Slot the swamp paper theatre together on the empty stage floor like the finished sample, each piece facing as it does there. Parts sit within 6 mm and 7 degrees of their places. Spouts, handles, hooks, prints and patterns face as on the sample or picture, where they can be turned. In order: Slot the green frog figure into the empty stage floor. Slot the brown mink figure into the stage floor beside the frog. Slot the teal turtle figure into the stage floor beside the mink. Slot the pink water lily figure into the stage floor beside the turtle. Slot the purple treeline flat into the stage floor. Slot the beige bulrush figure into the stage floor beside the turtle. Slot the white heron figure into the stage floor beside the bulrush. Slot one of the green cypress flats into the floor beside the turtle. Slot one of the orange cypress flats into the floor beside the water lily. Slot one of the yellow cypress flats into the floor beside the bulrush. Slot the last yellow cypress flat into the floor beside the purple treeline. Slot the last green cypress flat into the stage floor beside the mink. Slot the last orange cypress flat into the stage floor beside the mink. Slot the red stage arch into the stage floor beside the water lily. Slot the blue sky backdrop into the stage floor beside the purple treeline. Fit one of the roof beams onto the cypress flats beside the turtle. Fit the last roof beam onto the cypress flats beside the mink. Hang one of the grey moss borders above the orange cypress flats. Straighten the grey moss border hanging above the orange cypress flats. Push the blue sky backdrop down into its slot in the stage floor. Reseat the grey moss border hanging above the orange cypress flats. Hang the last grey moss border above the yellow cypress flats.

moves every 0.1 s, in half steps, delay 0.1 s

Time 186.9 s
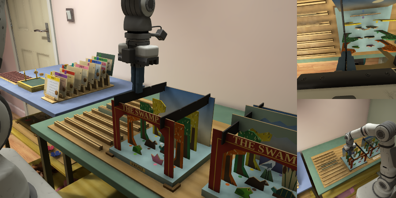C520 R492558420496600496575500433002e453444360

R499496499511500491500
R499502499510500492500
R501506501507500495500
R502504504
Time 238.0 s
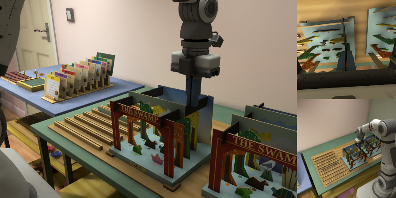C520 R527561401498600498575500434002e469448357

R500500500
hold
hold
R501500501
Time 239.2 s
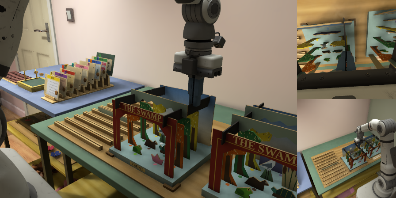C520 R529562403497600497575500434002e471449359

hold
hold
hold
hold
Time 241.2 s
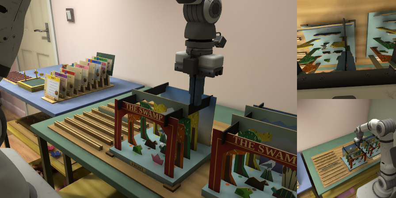C520 R530562404497600497575500434002e471449359

hold
hold
R501498499501500499500
hold
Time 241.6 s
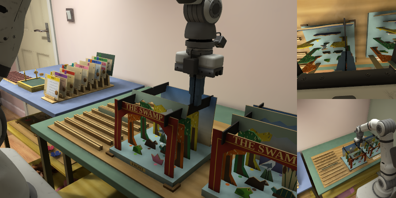C520 R530562404497600497575500434002e471449359

R500496500503500497500
R500496500
R499496499
R500498500501502499500
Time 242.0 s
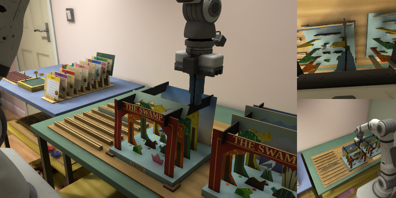C520 R530561404498600498575500434002e471449358

hold
R500500500
hold
hold
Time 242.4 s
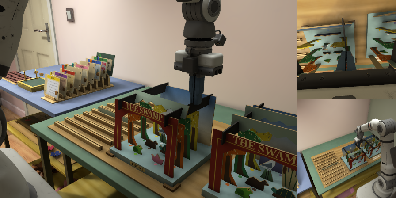C520 R530561404499600499574500433002e470448358

hold
hold
hold
hold
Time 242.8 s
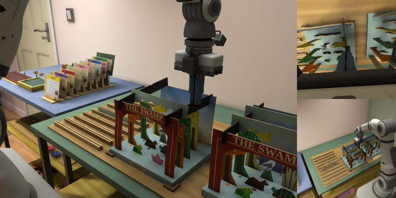C520 R530561404498600499574500433002e470449358

hold
hold
hold
hold
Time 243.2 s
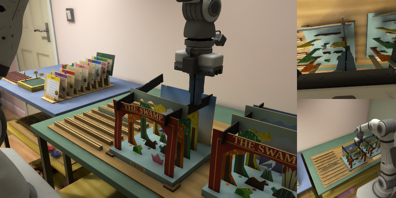C520 R530561404498600499574500433002e470448358

hold
hold
hold
hold
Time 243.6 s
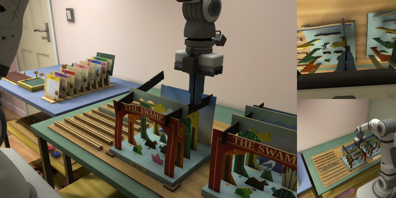C520 R530561404498600499574500433002e471449358

hold
hold
hold
hold
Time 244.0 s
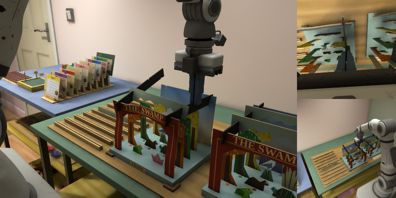C520 R530561404498600499574500433002e470449358

hold
hold
hold
hold
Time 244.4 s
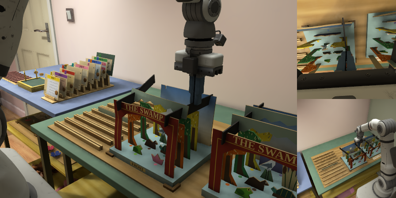C520 R530561404498600499574500433002e470448358

hold
hold
hold
hold
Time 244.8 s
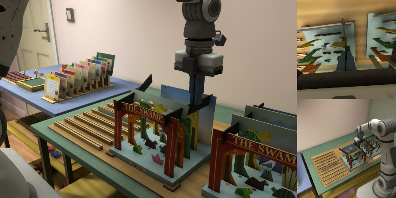C520 R530561404499600499574500433002e470448358

hold
hold
hold
hold
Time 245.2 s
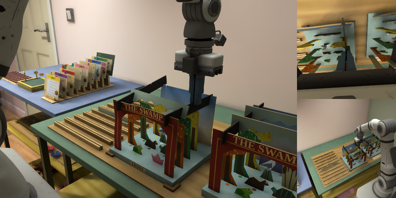C520 R530561404499600499574500433002e470448358

hold
hold
hold
hold
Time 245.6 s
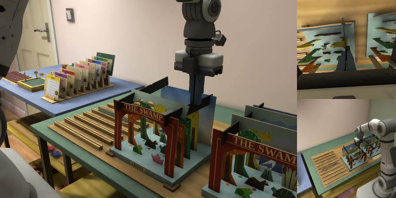C520 R530561404499600499574500433002e470448358

hold
hold
hold
hold
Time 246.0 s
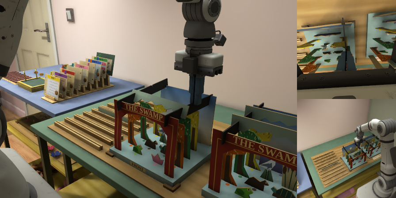C520 R530561404499600499574500433002e470448358

hold
hold
hold
hold
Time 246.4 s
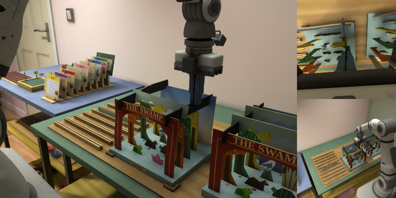C520 R530561404499600499574500433002e470448358

hold
hold
hold
hold
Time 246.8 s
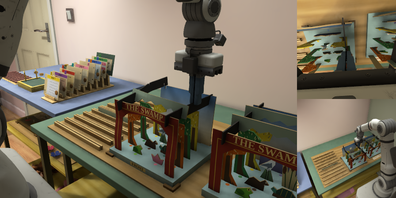C520 R530561404498600499574500433002e470448358

R497498497501500499500
R497496495
R495496493503500497500
R497498495501500499500
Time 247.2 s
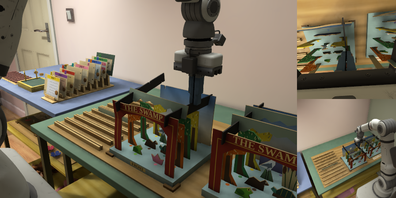C520 R529561404499600499574500433002e470448358

R496500496
R494500495
R494500495
R495500493
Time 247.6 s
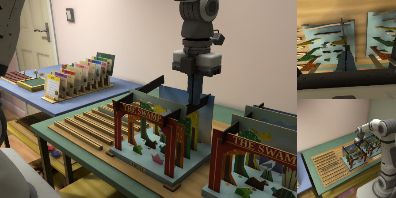C520 R529561403500600500574500433002e469447357

R495500493
hold
R497500497
hold
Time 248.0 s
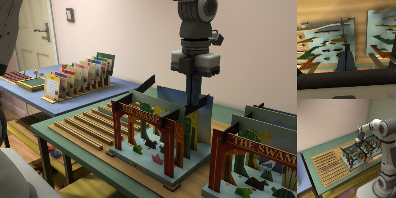C520 R528561402500600500574500433002e468447356

hold
hold
hold
hold
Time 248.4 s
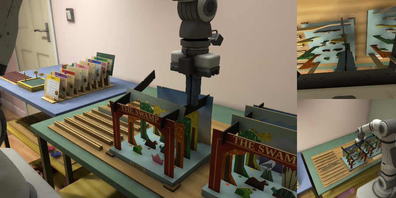C520 R527561401500600500574500433002e468447356

hold
hold
hold
hold
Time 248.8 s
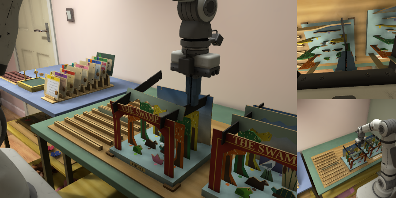C520 R527561401499600500574500433002e468447356

hold
hold
hold
hold
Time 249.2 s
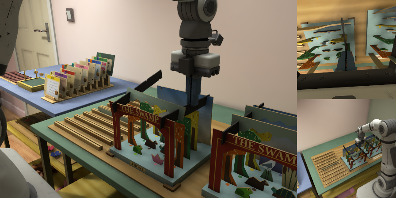C520 R527561401499600500574500433002e468447356

hold
hold
hold
hold
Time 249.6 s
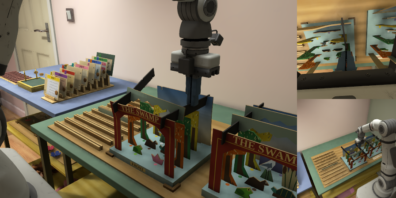C520 R527561401499600500574500433002e468447356

hold
hold
hold
hold
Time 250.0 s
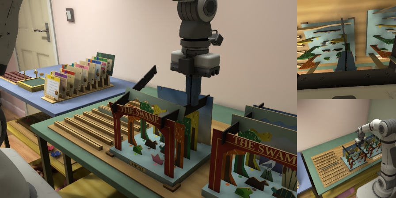C520 R527561401499600500574500433002e468447356

hold
hold
hold
hold
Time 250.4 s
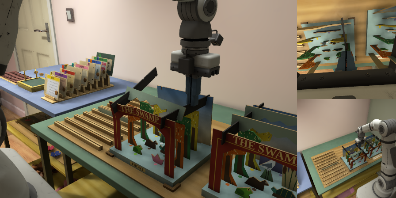C520 R527561401499600500574500433002e468447356

R500500500501500499500
hold
hold
hold
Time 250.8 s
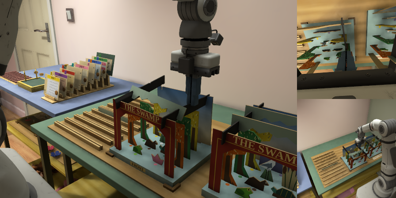C520 R527560401500600500574500433002e468447356

hold
hold
R500502500500500500510
R500502500500500500506
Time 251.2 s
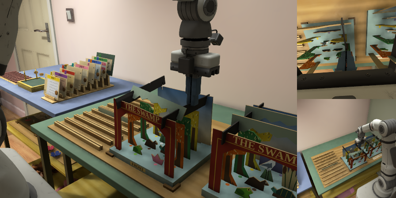C520 R527560401500600500574500433002e468447356

hold
hold
hold
hold
hold
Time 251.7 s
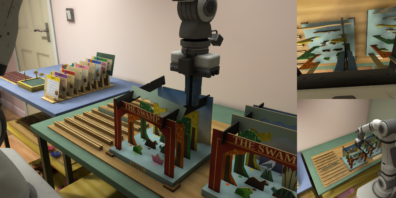C520 R527561401499600500574500433006e468447356

hold
hold
hold
hold
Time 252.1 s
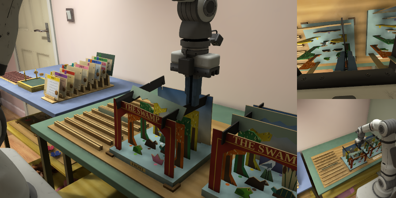C520 R527561401500600500574500433006e468447356

hold
R500496500
R500492500500500500512
R500482500
